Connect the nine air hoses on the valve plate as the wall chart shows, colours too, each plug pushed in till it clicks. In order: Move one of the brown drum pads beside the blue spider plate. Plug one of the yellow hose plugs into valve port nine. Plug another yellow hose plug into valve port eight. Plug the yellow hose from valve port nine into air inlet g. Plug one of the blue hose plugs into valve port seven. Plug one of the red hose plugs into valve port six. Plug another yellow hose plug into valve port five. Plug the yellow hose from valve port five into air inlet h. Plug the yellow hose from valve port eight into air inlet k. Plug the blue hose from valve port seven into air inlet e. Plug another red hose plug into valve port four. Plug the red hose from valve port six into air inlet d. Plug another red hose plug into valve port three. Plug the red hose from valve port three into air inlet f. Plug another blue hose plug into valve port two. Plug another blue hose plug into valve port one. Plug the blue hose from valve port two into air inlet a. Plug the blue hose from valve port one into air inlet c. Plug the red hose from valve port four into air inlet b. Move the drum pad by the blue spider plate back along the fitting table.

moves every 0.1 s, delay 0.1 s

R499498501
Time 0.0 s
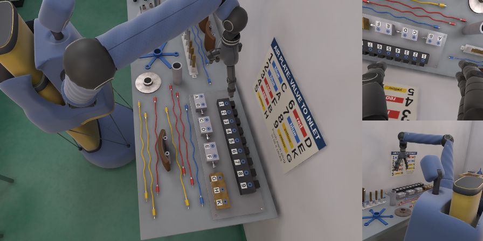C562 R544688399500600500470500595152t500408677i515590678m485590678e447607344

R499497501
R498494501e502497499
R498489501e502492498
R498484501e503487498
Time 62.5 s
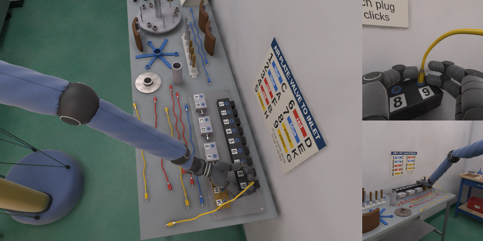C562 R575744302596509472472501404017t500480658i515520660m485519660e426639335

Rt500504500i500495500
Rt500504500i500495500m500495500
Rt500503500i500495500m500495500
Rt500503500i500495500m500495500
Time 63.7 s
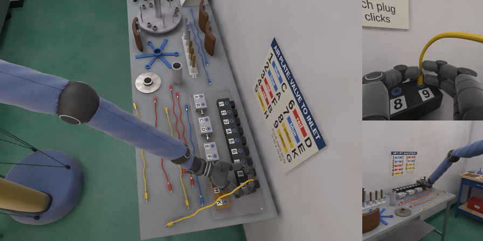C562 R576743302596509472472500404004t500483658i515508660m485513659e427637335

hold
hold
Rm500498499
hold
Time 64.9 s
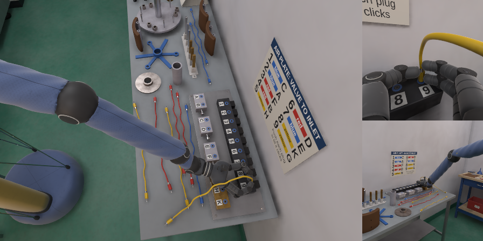C562 R575745302595512472472500404004t500483658i515507660m485513660e426638335

R497503498
Rt500507497i500495497m500497498
Ri500494497m500496498
Rt500508496
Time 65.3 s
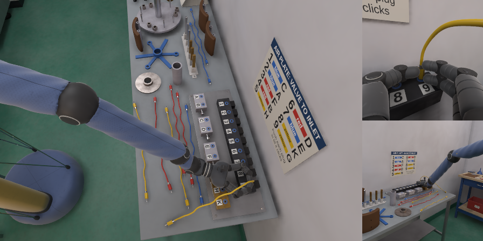C562 R575746302595512472472499404005t500483659i515508660m485512660e426639335

Rt500507496i500495497
R498501499t500503498i500501499m500500499
R498500500t500498499i500509499m500506500
Rt500495500i500512500m500508500
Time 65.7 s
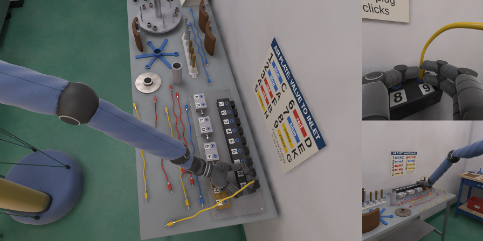C562 R575746302595512472472499404005t500483659i515509660m485513660e426639335

Rt500494500i500512500m500509500
Rt500496500i500507500m500509501
R495500499t500499500i500502500m500508502
R490500500m500507502
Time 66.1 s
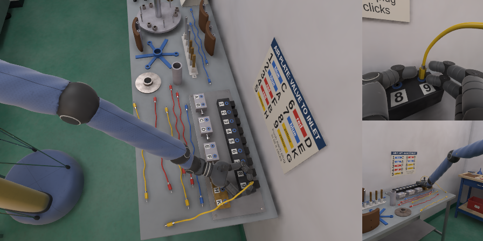C562 R575746303595513472472499404020t500478658i515521660m485519659e426639335

R483498502500500501500
R474496505501500504500m500504501
R469491507503500507500m500501501
R467485508503501510500
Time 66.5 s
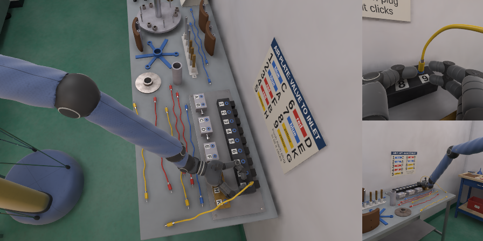C562 R567746304595517473472499404022t500478659i515521660m485525661e429629336

R469482508503501511500m500497499
R480488506503500508500m500496499
hold
R499499499500501501500
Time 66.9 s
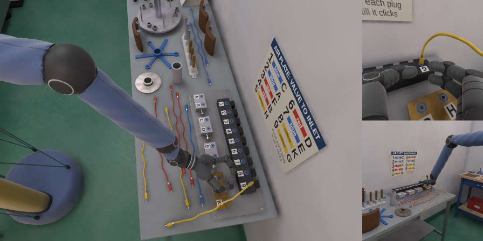C562 R556741308592529474473499404021t500478659i515521660m485522660e434607339

hold
hold
hold
hold
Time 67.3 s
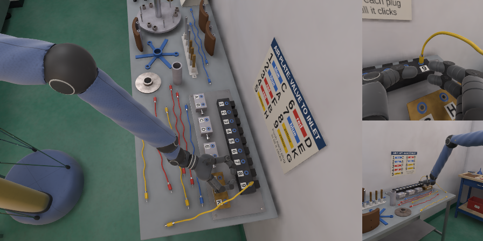C562 R557742307592530473472499404020t500478659i515521660m485521660e434606339

R498497500
hold
hold
R498498500
hold
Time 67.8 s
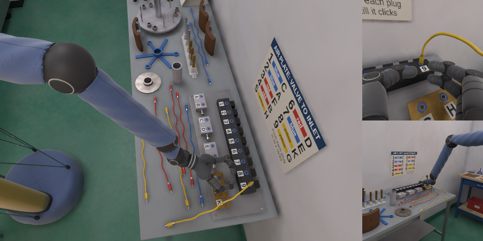C562 R557741308592530473472499404020t500478659i515521660m485521660e434606340

hold
R508500497499500496500
R517501495498500492500
R518503494498500491500
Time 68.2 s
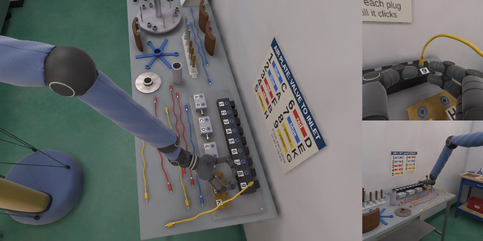C562 R560741307593524472472499404020t500478659i515521660m485521660e433612338

R518502494498499491500
R518502495498499490500
R518501495498500491500
R516499495499500494500
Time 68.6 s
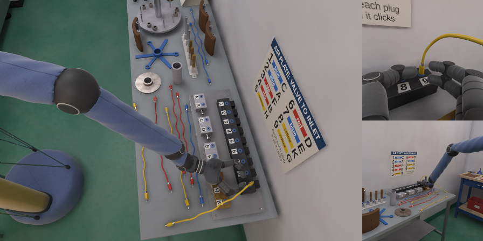C562 R568743304595512472472500404020t500478659i515521660m485521660e430625336

R515497495
R512497496
R508498497t500503500i500496500m500496500
R504497498t500504500i500495500m500495500
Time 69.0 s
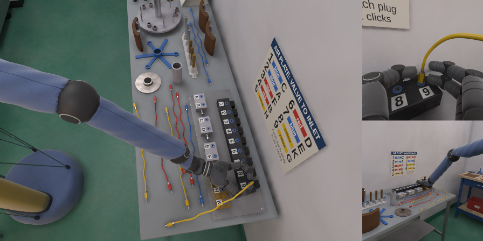C562 R575743302596509472472500404020t500478659i515520660m485521660e427636335

Rt500504500m500495500
Rt500504500i500495500m500495500
Rt500503500i500495500m500495500
R498498499t500503500i500495500m500499500
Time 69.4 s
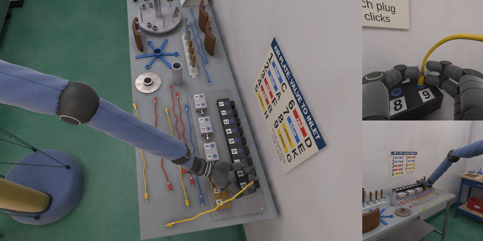C562 R576743302596509472472500404010t500483659i515515660m485515660e426638335

Rt500499500i500495500
Ri500495500
Ri500495500
Ri500495500
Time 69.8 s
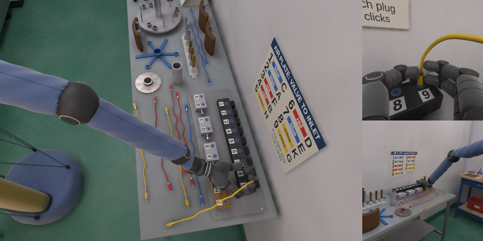C562 R576743302596509472472500404008t500482659i515510660m485515660e426638335

R498498500i500494500
Rt500502499i500499499m500499499
Rt500505498i500498498m500497499
Rt500508497i500496497m500495498
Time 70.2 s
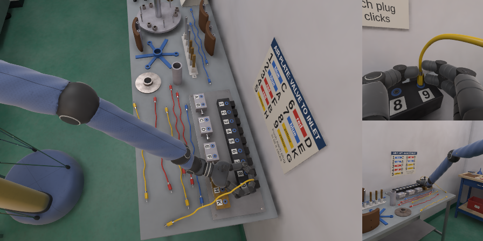C562 R576743302596509472472500404007t500482659i515507661m485514660e426638335

Rt500506497
Rt500506497
Rt500506497i500494497m500495498
Rt500507497
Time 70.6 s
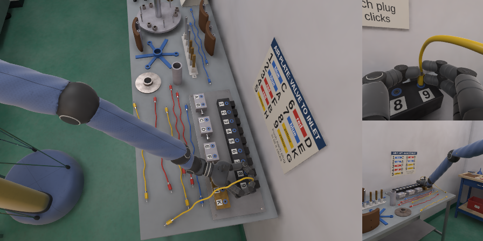C562 R576743302596509472472500404004t500484659i515507660m485513660e426638335

Rt500508496i500494497m500494498
Rt500509495i500493496m500493497
Rt500509495i500492496
Rt500511494i500491495m500491496
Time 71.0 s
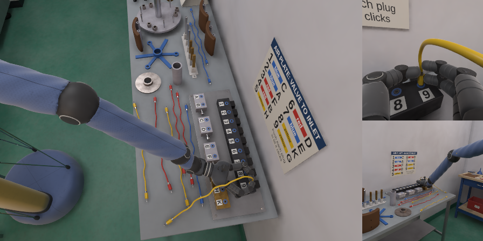C562 R576743302596509472472500404003t500484659i515506660m485513660e426638335

R498500499t500517490i500486492m500486493
R498501499500500501500t500518488i500486491m500485492
R497504500t500517490i500487492m500486493
R497507499500500502500t500514492i500489494m500488494
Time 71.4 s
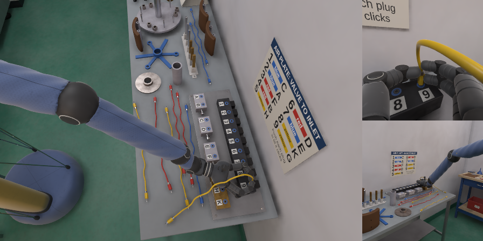C562 R576743302596510472472500404001t500486658i515505659m485513660e426638335

R496510499500500503500t500512493i500491495m500490495
R495511499t500510495i500492496m500491496
R495511499500500502500t500508496i500494497m500493497
Rt500506497i500496498m500495498
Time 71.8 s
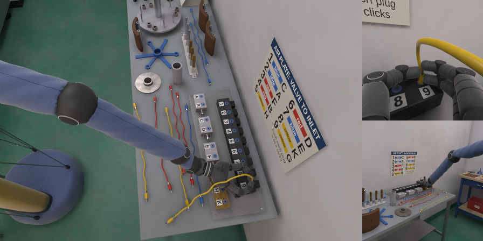C562 R576744302595512472472499404001t500485659i515505660m485512660e426639335

Rt500504498i500497499m500497499
hold
hold
R498501499500500498500
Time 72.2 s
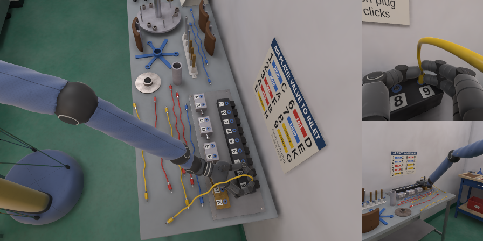C562 R576744302595512472472499404002t500484659i515506661m485512660e426638335

R499497500499500496500
R499496500
hold
R498497500500500499500t500502498i500501498m500500499
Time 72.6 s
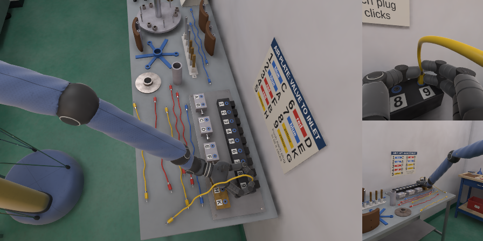C562 R576744302596510472472500404002t500484659i515506661m485512660e426639335

R498499500t500497499i500509499m500505500
Rt500494500i500513499m500508500
Rt500493501i500512500
Rt500496500i500508500
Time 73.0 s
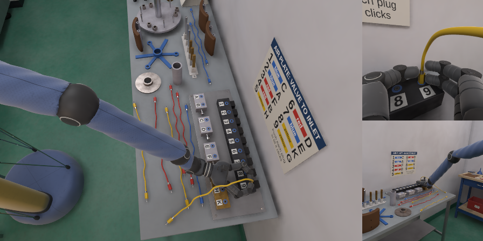C562 R576745302596509472472500404014t500481659i515516660m485518660e426640335

R496497499i500503500
R492497501
R487497503
R478495505501501502500
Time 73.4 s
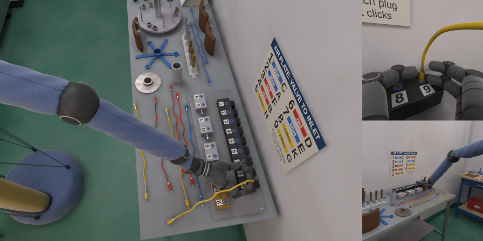C562 R573745303596509473472500404020t500478658i515521660m485520660e427636335

R471491506502501506500
R469486508503500510500
R467483508503500512500
R476486506502501509500
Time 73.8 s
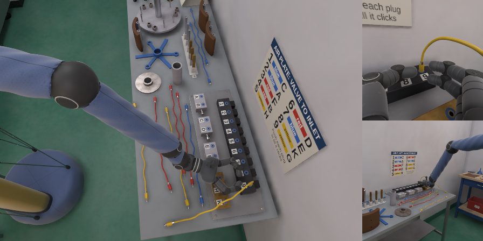C562 R562741307594520473473500404020t500478658i515521660m485521660e432619337

R490493502
R498499500501501502500
R500500499
R499498499500500500500
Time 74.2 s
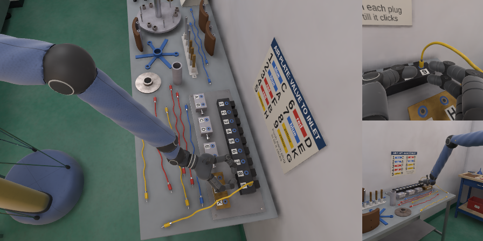C562 R557739308593526473472500404020t500478658i515521660m485521660e434607339

hold
R496486501502501501500
R494471502506504503500
R489461506508506505500
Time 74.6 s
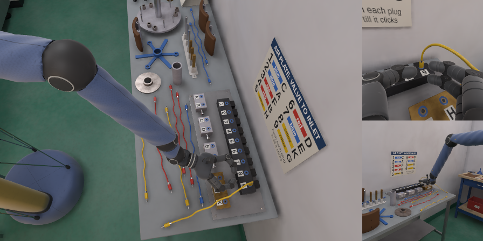C562 R557736308592528472471502404020t500478658i515521660m485521660e434604340

R483461510509506506500
R477467518511507507500
R471475526511508508500e497458506
R467482531511508508500e496465501
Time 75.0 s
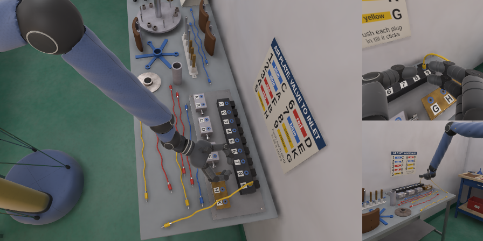C562 R548722315586540469461513409020t500478658i515521660m485521660e435580346

R465487533511508507500
R464490534511507507500
R463492536510507508500
R462493537510507508500
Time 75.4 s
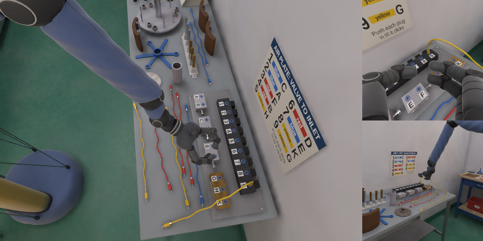C562 R533717329578554469450523416020t500478658i515521660m485521660e432563347

R462494537510507508500
R462495536510506508500
R462496537509506508500
R462497537509506508500
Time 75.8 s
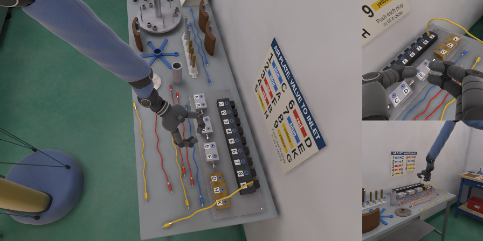C562 R517716346569567471440529425020t500478658i515521660m485521660e429552346

R462497538509506508500
R461497537508507509500
R462497537508507509500
R463498538508506508500
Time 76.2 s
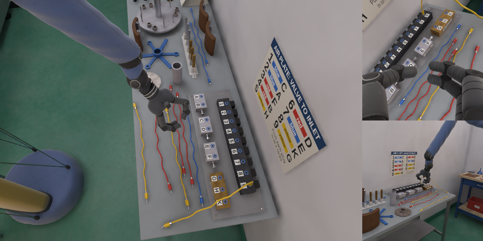C562 R500715363558577474430530435020t500478658i515521660m485521660e427547344

R462499538508506508500
R461499538508506508500
R462500537507506509500
R462501537507506509500
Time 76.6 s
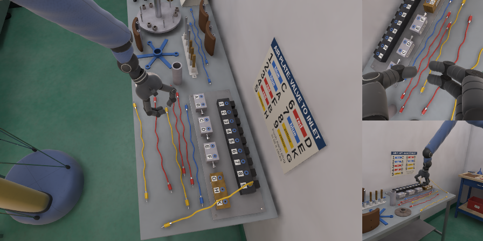C562 R482716381544587479420528447020t500478658i515521660m485521660e427547342

R462501538507507509500
R462502537507507509500
R462504537507506509500
R463505536507507509500
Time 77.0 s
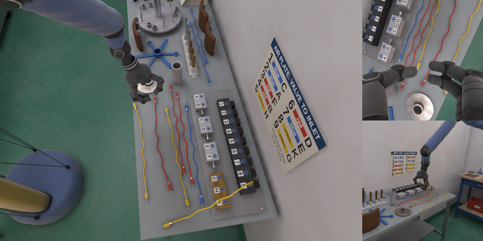C562 R468717396533593485413523456020t500478658i515521660m485521660e428550341

R463507536506507509500
R464511534506507510500
R466515533507508510500
R472523527507508510500
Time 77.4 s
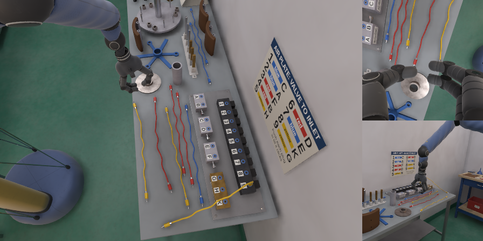C562 R452722412518598491406515468020t500478658i515521660m485521660e431560341

R480532519506508509500
R489539510506507508500
R496543502505506507500
R499541499504505506500
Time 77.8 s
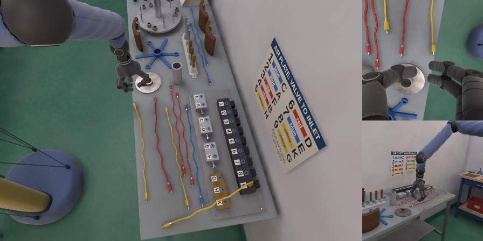C562 R444737420505600498402504480020t500478658i515521660m485521660e434573343

R499537498503503504500
R499523498
R498509498
hold
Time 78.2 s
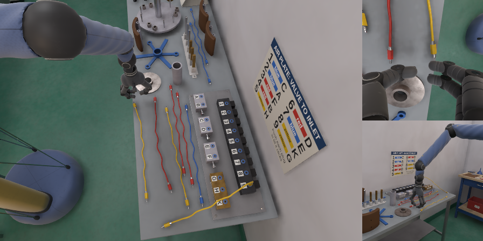C562 R444752420499600501401500484020t500478658i515521660m485521660e435584345

hold
hold
R500498499
hold
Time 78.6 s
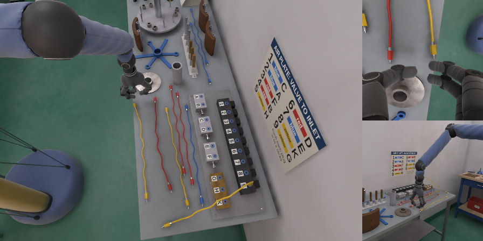C562 R444751420500600501401500484020t500478658i515521660m485521660e435584345

R501499499
hold
hold
hold
R496504487501495500500
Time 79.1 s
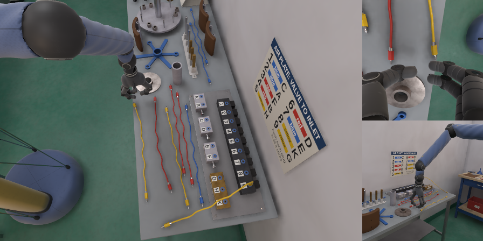C562 R445752420500600501401500484020t500478658i515521660m485521660e435584345

R493510475501490500500
R492511470501487500500
R492511471500488500500
R494510479500493500500
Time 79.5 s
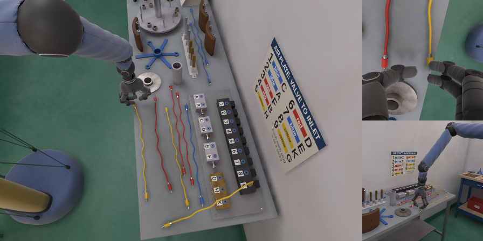C562 R443756411499600502404500471020t500478658i515521660m485521660e435581344

R496509488
R497509494
R498509498
R499507500
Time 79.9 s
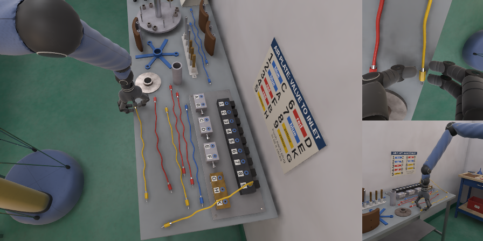C562 R441761405499600502406500465020t500478658i515521660m485521660e435582344

R499505500
R498502499
hold
hold
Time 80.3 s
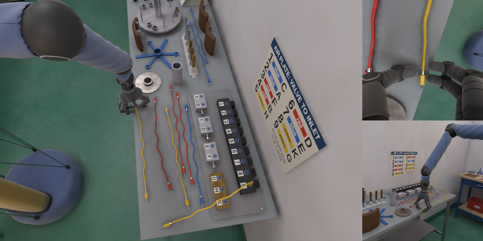C562 R441763405499600502406500465020t500478658i515520660m485520660e435584345

R499499499t500505501i500497501m500496501
Ri500496500m500495500
Rt500505500i500496500m500495500
Rt500504500i500495500m500495500
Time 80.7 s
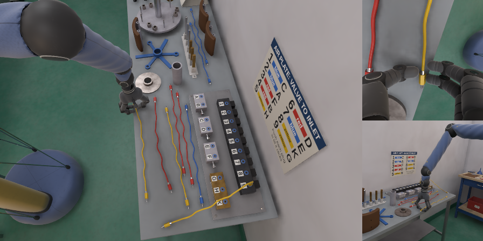C562 R441763405499600502406500465013t500482659i515517660m485517660e435584345

R498500499i500496500m500495500
Rt500498500i500496500m500499500
Ri500496500
Ri500496500m500501499
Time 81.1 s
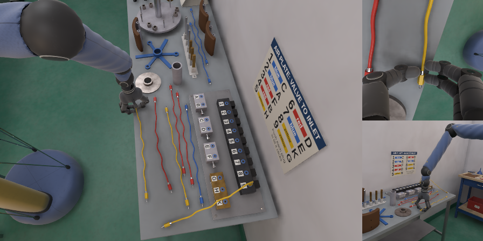C562 R441763405499600502406500465008t500483658i515512659m485514660e435584345

Ri500496501m500501500
Ri500496501
Ri500496501
Ri500496500
